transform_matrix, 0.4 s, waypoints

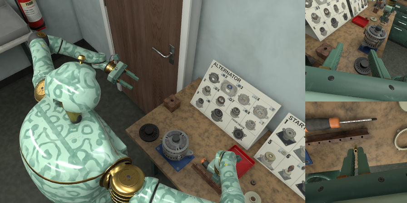R 411 -356 105, 1 -1 -100, 9 -100 1, 8. L 410 238 272, 35 -86 -37, -93 -37 -1, 54. Base. Camera -71 -521 1283, 38 47 -80, 76 -65 -3
right matrix: 0.996 0.088 0.006 0.411 0.088 -0.996 -0.011 -0.356 0.005 0.012 -1.000 0.105; gripper: 0.008
left matrix: 0.127 -0.928 0.349 0.410 -0.344 -0.372 -0.862 0.238 0.930 -0.010 -0.366 0.272; gripper: 0.054
base: 0.000 0.000 0.000

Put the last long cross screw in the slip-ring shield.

right matrix: 0.858 0.514 0.007 0.383 0.514 -0.858 -0.010 -0.283 0.001 0.012 -1.000 0.133; gripper: 0.000
left matrix: 0.128 -0.928 0.350 0.410 -0.344 -0.372 -0.862 0.238 0.930 -0.010 -0.366 0.271
